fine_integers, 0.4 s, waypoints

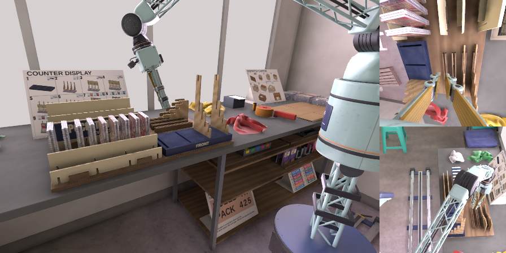R 808 362 143, -35 -13 -93, 73 -66 -18, 15. Base. Camera 306 1095 354, 42 -84 -34, -89 -46 4
80839,36194,14251,-27794,-12746,5898,1501,0,0,0

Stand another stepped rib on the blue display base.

85379,31265,11101,-28573,-16556,11333,1501,17,-14,-2
